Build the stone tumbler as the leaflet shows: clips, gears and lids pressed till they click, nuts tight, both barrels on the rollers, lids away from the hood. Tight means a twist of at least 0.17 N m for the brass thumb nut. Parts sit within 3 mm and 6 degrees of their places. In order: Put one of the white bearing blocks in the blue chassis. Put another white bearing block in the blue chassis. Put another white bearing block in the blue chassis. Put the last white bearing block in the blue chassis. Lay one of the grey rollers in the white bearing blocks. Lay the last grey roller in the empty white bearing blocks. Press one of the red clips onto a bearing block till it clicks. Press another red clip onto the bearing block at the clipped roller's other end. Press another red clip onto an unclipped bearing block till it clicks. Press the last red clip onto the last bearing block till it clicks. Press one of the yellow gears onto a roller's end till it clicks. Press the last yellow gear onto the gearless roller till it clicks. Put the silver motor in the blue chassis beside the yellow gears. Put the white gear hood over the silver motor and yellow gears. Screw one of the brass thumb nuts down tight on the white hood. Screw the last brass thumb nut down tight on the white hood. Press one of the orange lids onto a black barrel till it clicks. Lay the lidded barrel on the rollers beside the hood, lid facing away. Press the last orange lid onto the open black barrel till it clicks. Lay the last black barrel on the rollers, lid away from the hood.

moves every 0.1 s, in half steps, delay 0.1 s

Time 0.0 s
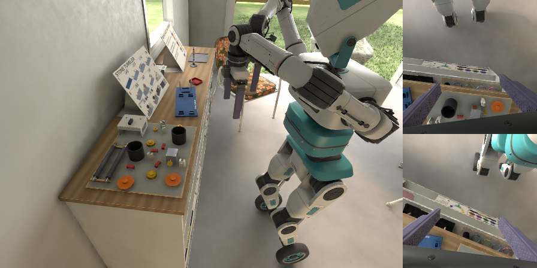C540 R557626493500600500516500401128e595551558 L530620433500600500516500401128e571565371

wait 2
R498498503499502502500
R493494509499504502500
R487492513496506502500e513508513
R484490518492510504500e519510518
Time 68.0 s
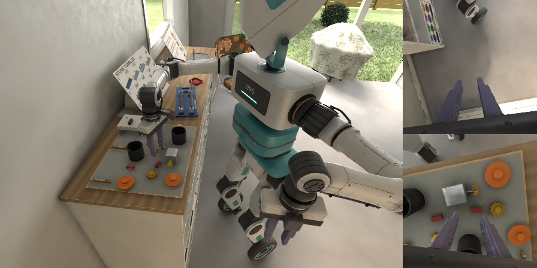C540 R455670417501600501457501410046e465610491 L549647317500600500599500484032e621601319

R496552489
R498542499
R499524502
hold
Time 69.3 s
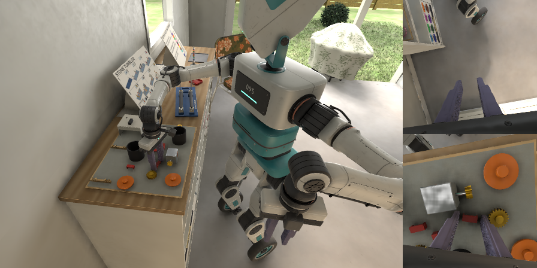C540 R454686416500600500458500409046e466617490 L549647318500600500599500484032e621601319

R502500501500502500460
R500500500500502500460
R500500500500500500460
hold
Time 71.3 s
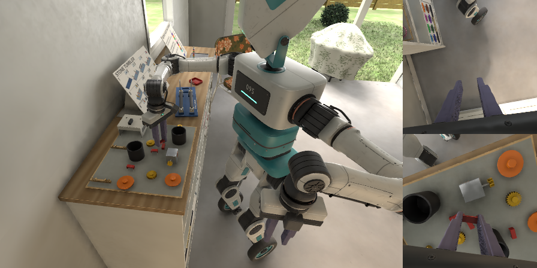C540 R459667438499600499438499421031e466609515 L549647318500600500599500484032e621601319

R521494600501530498500e528490598
R521496600501530498500
R521496600502528497500
R520496599502528497500
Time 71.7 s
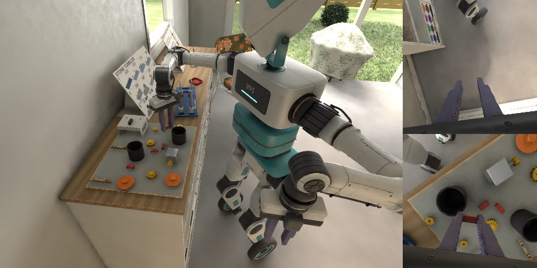C540 R463665460499600499422499437031e473608537 L549647318500600500599500484032e621601319

R520500599501530498500
R520502599500530500500
R521502600501528498500
R521502600501528498500
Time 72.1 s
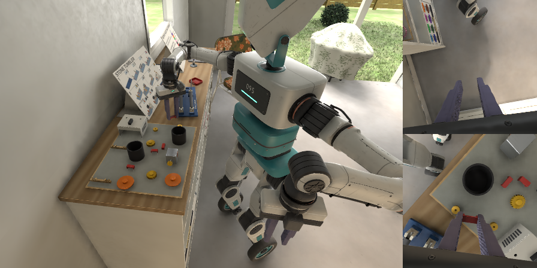C540 R467665482499600499410499456031e489606557 L549647318500600500599500484032e621601319

R520506599501530498500
R519510596501530498500
R518516590501528498500e592490551
R517520579503526500500e583492539
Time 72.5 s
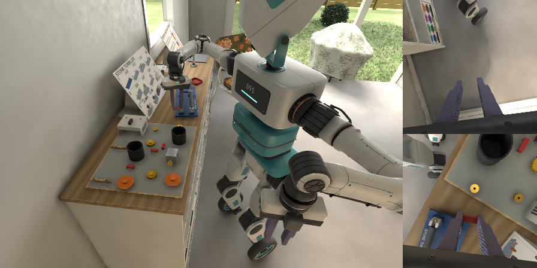C540 R472667503500600500403500477031e510603571 L549647318500600500599500484032e621601319

R511522554502524501500e558494523
R505522532500518500500e534496511
R502514514500510500500
R500504503
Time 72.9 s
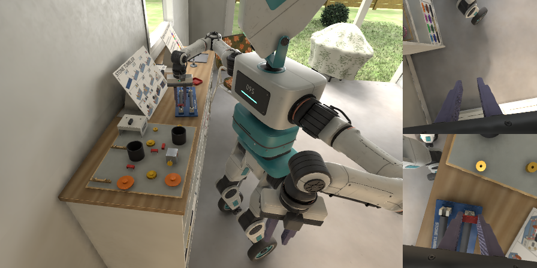C540 R474672514500600500400500494031e519602574 L549647318500600500599500484032e621602319

hold
R500500500
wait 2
R499504502
R499506502
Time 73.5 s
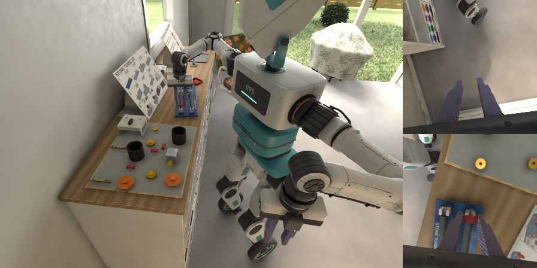C540 R474672514500600500400500494031e519602574 L549647318500600500599500484032e621602319

R499512502
R500518500
R500518500
R500514500
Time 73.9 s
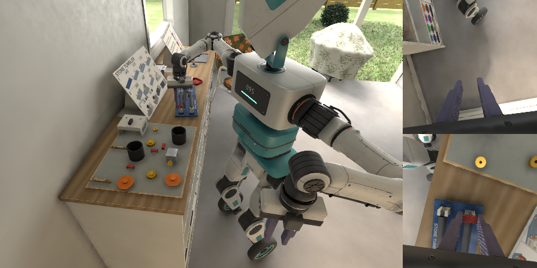C540 R474675514500600500400500494031e519602574 L549647318500600500599500484032e621602319

R500508500
hold
hold
R500508500
R500514500
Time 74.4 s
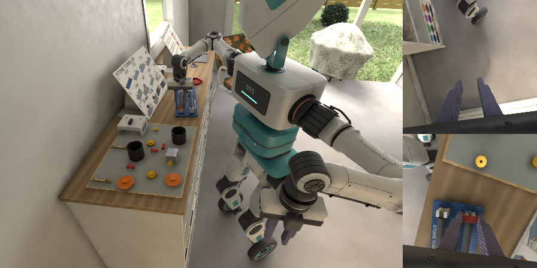C540 R474676514500600500400500494031e519602574 L549647318500600500599500484032e621602319

R500520500
R502526501
R502528501
R502530501
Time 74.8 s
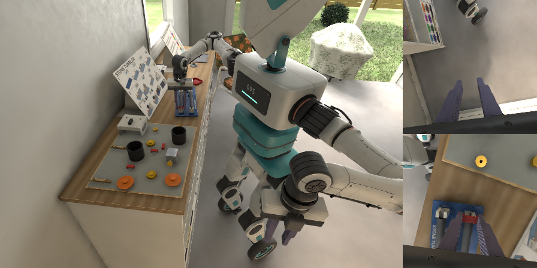C540 R474676514499600500400499494031e519602574 L550647317500600500599500484032e621601319

R502526501
R502518501
R502510501
R500504500
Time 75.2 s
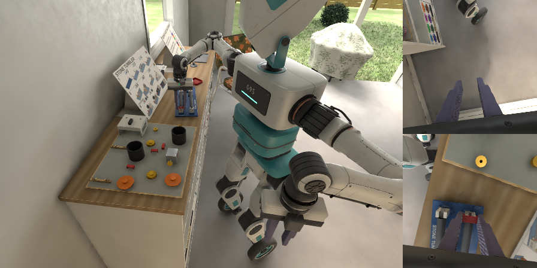C540 R474676514499600500400499494031e519602574 L549647318500600500599500484032e621602319

R500502500
hold
hold
R500502500501500498510
R500502500501500498509
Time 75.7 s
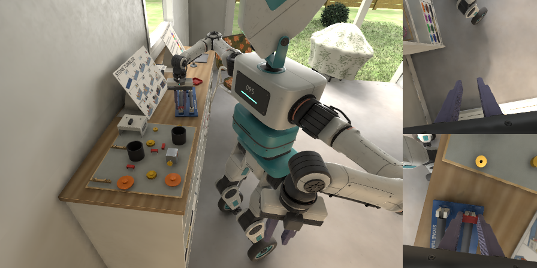C540 R474676514500600500400500494031e518602574 L549647318500600500599500484032e621602319

R500502500500500500500
hold
hold
hold
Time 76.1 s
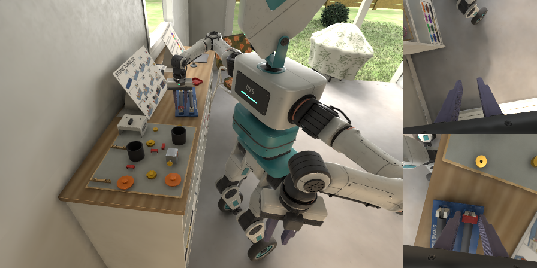C540 R474676514500600500400500494040e518602574 L549647318500600500599500484032e621602319

R501498498
R501484496500498500500
R499470492500492500500
R499462479500484500500
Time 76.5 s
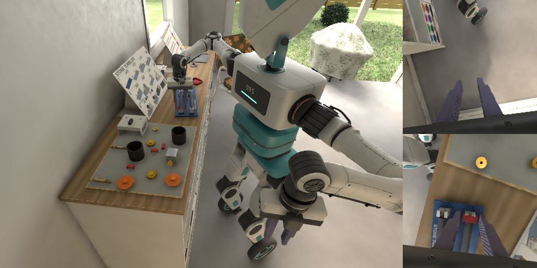C540 R474672513500600500401500489040e518602574 L549647318500600500599500484032e621602319

R500462464500478500500
R501468450500472500500
R501478443500466500500
R502484438500464500500
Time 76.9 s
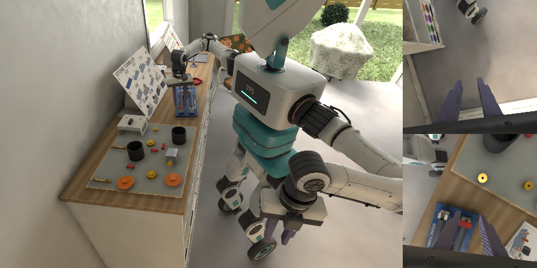C540 R474666503500600500405500470040e508604570 L549647318500600500599500484032e621602319

R501488437500466500500
R499490436498466499500
R499492436498464499500
R499494436500464500500e437502451
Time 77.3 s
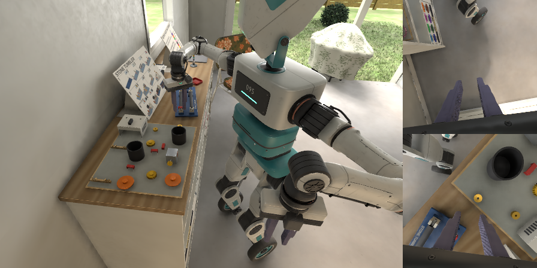C540 R474663489500600500416500446040e494606561 L549647318500600500599500484032e621602319

R498496438500466500500e442502447
R496498436500466500500e445500447
R493500437500466500500e449504442
R491500437500464500500
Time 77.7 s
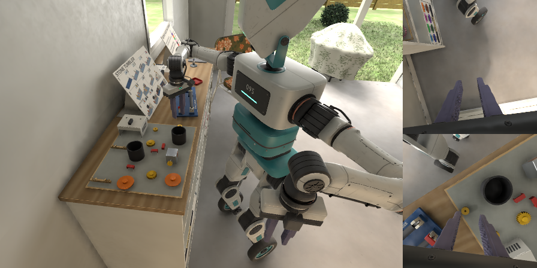C540 R473663475500600501433501426040e481606549 L549647318500600500599500484032e621601319

R489500436498464499506
R488502437497466500500
R484504439499466502500
R478506440500466500500
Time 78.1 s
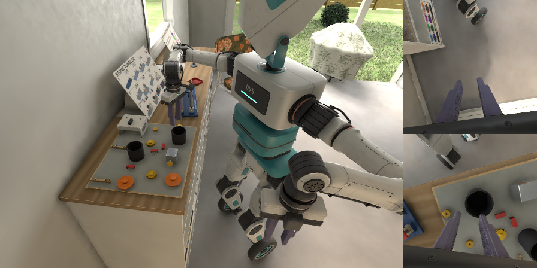C540 R470663460500600501459501409046e473608535 L549647318500600500599500484032e621601319

R474506442500466500500
R468508447497466500500
R462512455497466500500
R460518464499468502500
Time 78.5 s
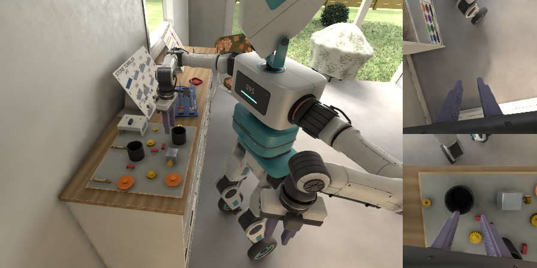C540 R463665450501600500480500402046e468609524 L549647318500600500599500484032e621601319

R462526471499472502500
R472538481499482502500
R484550488499490502500
R492552497
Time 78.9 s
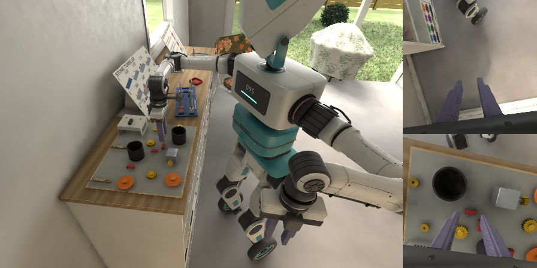C540 R457673445501600500496500400046e467613519 L549647318500600500599500484032e621601319

R498542499
R500522500
R500506500500500500500
hold
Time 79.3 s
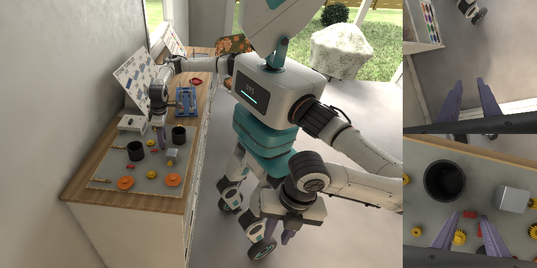C540 R457679445500600500496500400046e467615519 L549647318500600500599500484032e621601319

hold
R500512500
R500526500500498500500
R500530500
R500526500
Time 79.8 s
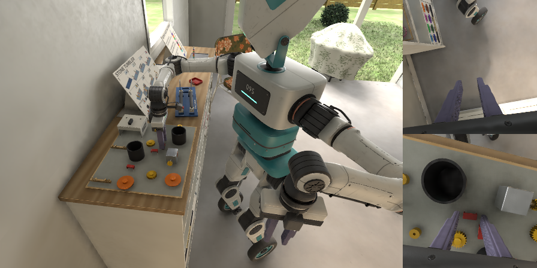C540 R457683445501600500497500400046e467617519 L549647318500600500599500484032e621601319

hold
R501504498
hold
R500500500500500500460
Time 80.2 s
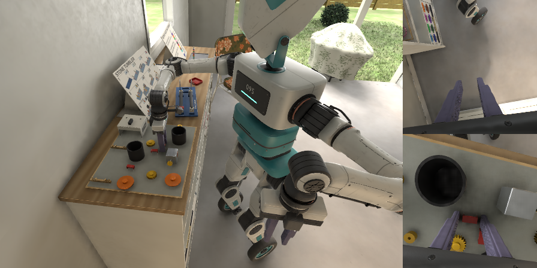C540 R457685445500600500497500400046e468618519 L549647318500600500599500484032e621601319

R500500500500500500460
R500500500500500500460
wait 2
R500500500500500500490
R500500500500500500490
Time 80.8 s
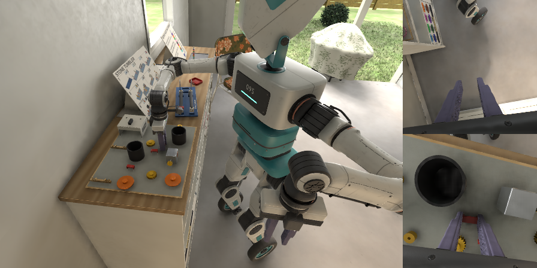C540 R457685445500600500497500400031e468618519 L549647318500600500599500484032e621601319

R500500500500500500490
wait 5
R500482500e497484500
R500462503
R501450511500504500500
R502446527500510500500
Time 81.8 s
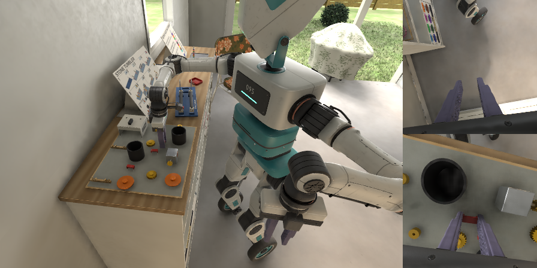C540 R457679446500600500496500400031e467614520 L549647318500600500599500484032e621602319

R504456554500518500500
R510470579501526498500
R513482594501532498500
R513490601501534498500
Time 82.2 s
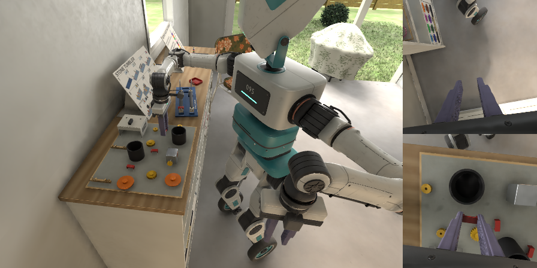C540 R459671461500600500477500403031e473610535 L549647318500600500599500484032e621602319

R512496605501536498500
R513496607501536498500
R515496605501536498500
R513496604503536500500
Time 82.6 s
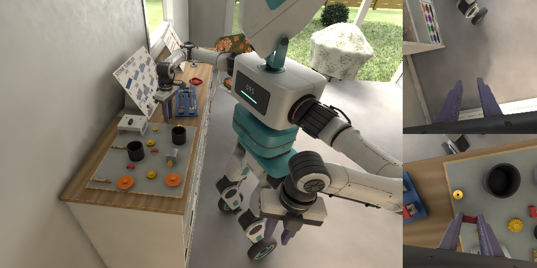C540 R462670485500600499452500412031e487608555 L549647318500600500599500484032e621602319

R512496605503536500500
R512498605501536498500
R512498605500536500500
R513498604500536500500
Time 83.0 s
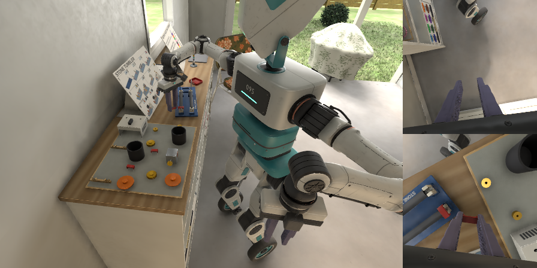C540 R464669508500600500429500429031e507604570 L549647318500600500599500484032e621602319

R513498604501536498500
R512498605503536500500e589486529
R512498605502536501500e585490521
R512498605500536500500e576494513
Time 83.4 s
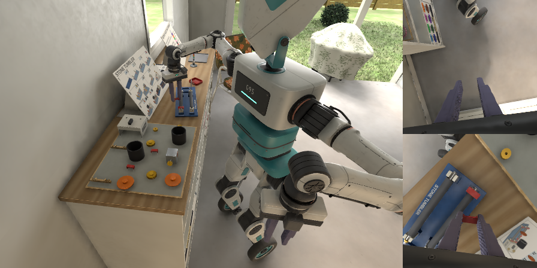C540 R467669531500600500413500451031e527600576 L549647318500600500599500484032e621602319

R512500605501536498500
R513502604503536500500
R512504598503534500500
R511506587502534501500
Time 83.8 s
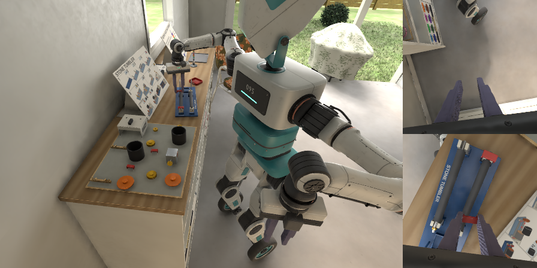C540 R470669554500600500403500477031e541598577 L549647318500600500599500484032e621601319

R506512561502530501500e523504500
R503514535501522498500e507504501
R501510516501512498500
hold
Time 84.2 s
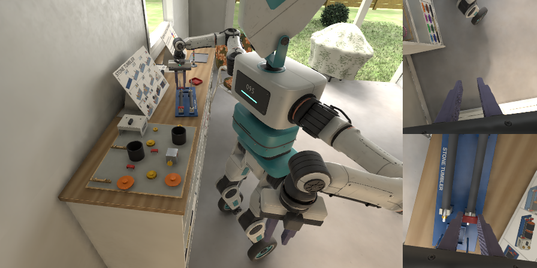C540 R471672563501600500400501494031e544598577 L549647318500600500599500484032e621601319

hold
R500500500
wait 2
R501502498
R500506497
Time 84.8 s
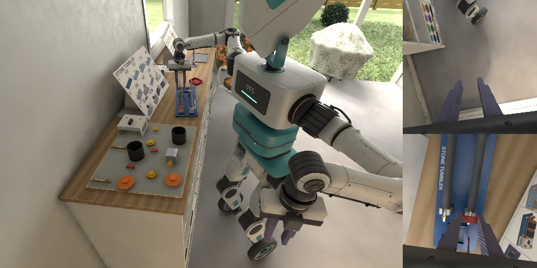C540 R471672563501600500400501494031e544598577 L549647318500600500599500484032e621601319

R498512499
R498518499
R500518500
R500516500
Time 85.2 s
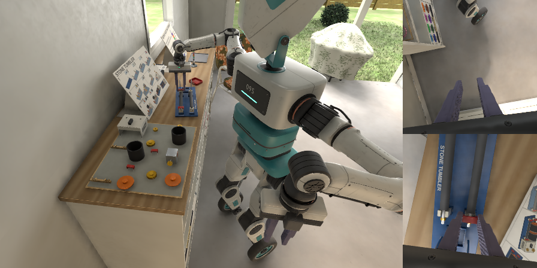C540 R471675563501600500400501494031e543598577 L549647318500600500599500484032e621601319

hold
R500506500
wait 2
R500510500
R500514500
R500520500500500500500
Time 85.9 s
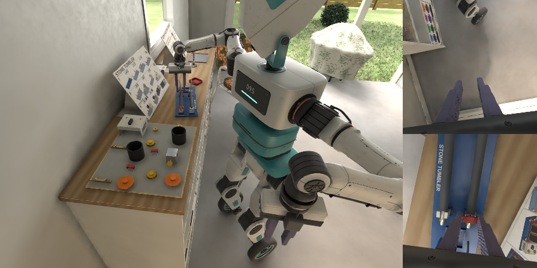C540 R470676563500600500400500494031e543598577 L549647317500600500599500484032e621601319

R500528500
R500532500
R502532501
R502526501
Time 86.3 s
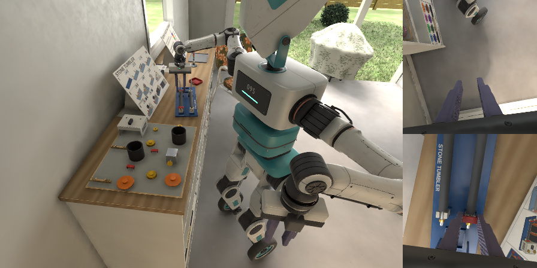C540 R470676562499600501400499494031e543598577 L550647317500600500599500484032e621601319

R502518501
R502512501
R502504501
hold
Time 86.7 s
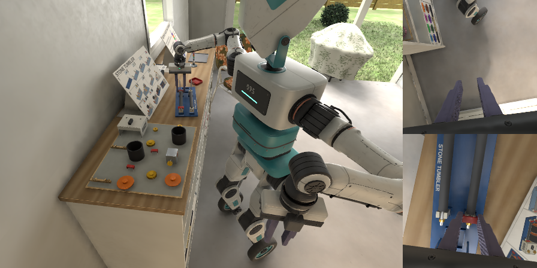C540 R470676562500600500400500494031e543598577 L549647317500600500599500484032e621601319

hold
hold
R500504500500500500510
R500504500500500500509
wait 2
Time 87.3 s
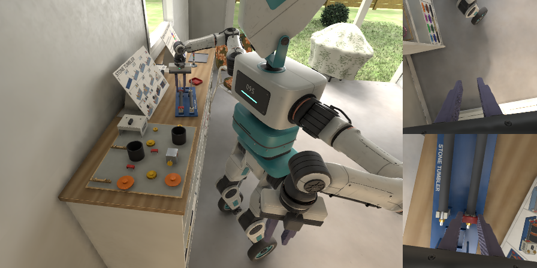C540 R470676562500600500400500494031e543597577 L549647317500600500599500484032e621601319

hold
hold
R502496501
R500480500e500506500
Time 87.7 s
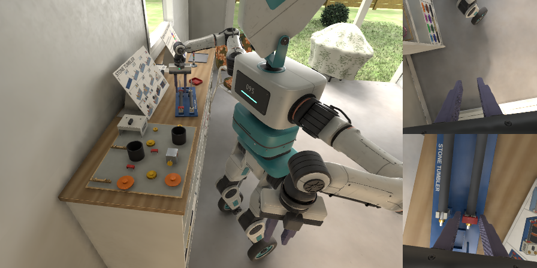C540 R470676562500600500400500494040e543597577 L549647318500600500599500484032e621601319

R500462497e503504500
R497452488e500502500
R494450475
R484464449
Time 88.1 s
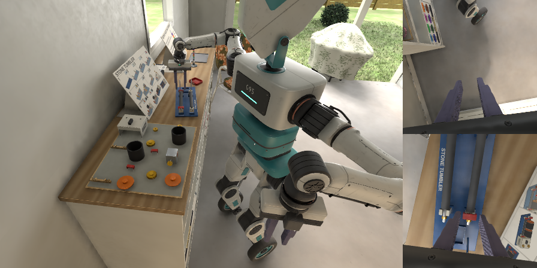C540 R470668561500600500400500494040e543598577 L549647318500600500599500484032e621602319

R478482424500502497500
R473494408500504497500
R470498398500504500500
R470500395499504502500
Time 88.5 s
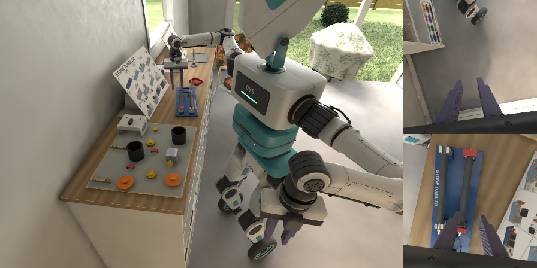C540 R465664544501600501400501496040e530599577 L549647318500600500599500484032e621602319

R468502394499504502500
R467502396500504500500
R469500397500504500500
R469500397497504500500
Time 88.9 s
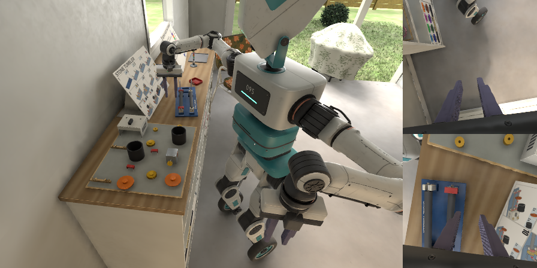C540 R458664521500600501400500499040e509603571 L549647318500600500599500484032e621602319

R470502395497504500500
R467502396e410518443
R469502397500502500500e415512434
R470500395500504500500
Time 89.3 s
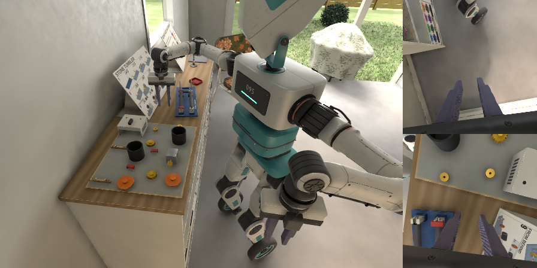C540 R451664498501600500400501501040e489607558 L549647318500600500599500484032e621601319

R470502395499504502500
R469500397499504502500
R469500397499504502506
R469502397499504502500
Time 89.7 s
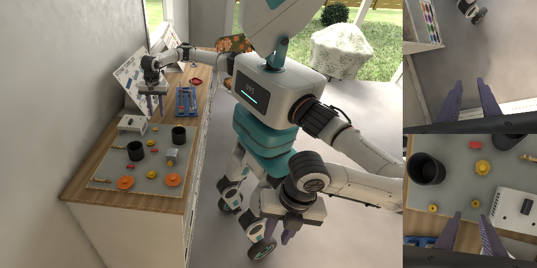C540 R445664475501600500400501505040e474610538 L549647318500600500599500484032e621601319

R470502395
R469502397499502502500
R469502397499504502500
R467504396499504502500
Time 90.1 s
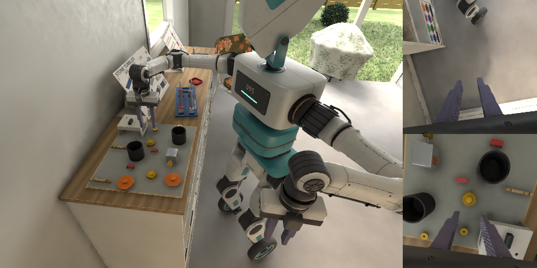C540 R438665452501600500400501507046e466610516 L549647318500600500599500484032e621601319

R467504396499504502500
R467504396
R467504399498502503500
R470510405498504503500
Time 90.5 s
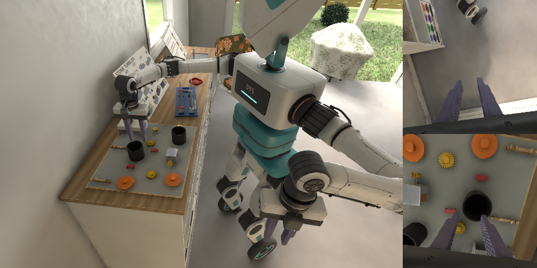C540 R431666429502600501401501510046e465609491 L549647318500600500599500484032e621601319

R472520415
R479536438500502503500
R487550465
R493554487
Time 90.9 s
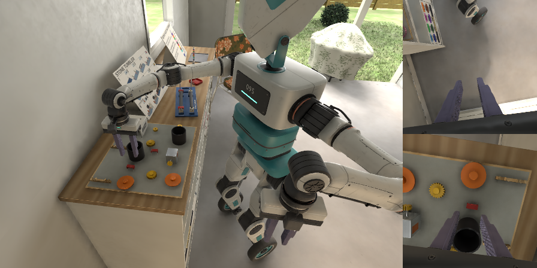C540 R427671412501600501401501512046e469610473 L549647317500600500599500484032e621601319

R494546498
R497526500
hold
R499500502
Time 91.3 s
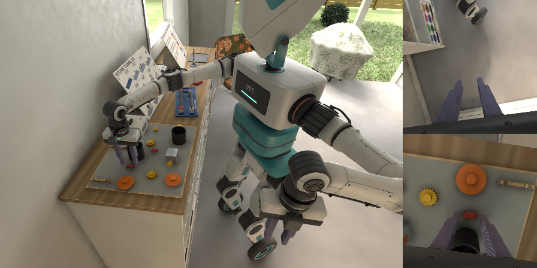C540 R426679411500600500401500512046e470612472 L549647318500600500599500484032e621601319

hold
hold
hold
R502512501500502500500
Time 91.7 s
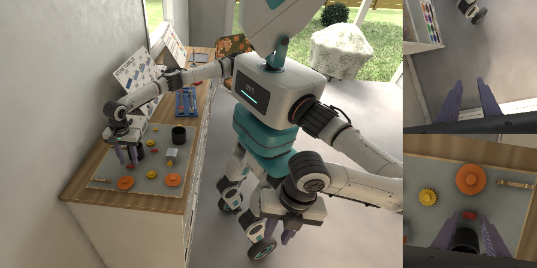C540 R426679412500600500401500512046e469613473 L549647318500600500599500484032e621601319

R500526503
R499530502500502500500
R500526500
R501516498
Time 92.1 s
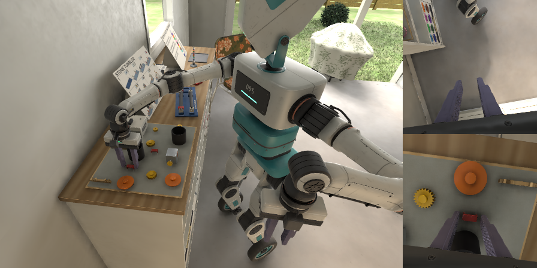C540 R426685412500600500401500514046e470615473 L549647318500600500599500484032e621601319

hold
R500500500
R500500500500500500460
R500500500500500500460
R500500500500500500460
hold
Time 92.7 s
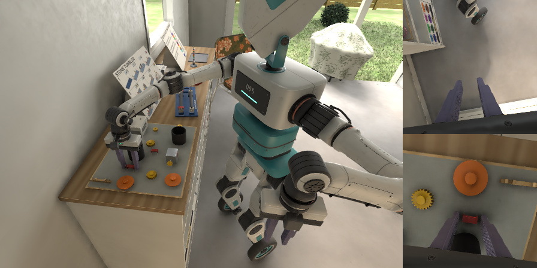C540 R426686412500600500401500514042e470616473 L549647318500600500599500484032e621601319

R500498500500500500468
hold
R500500500
hold
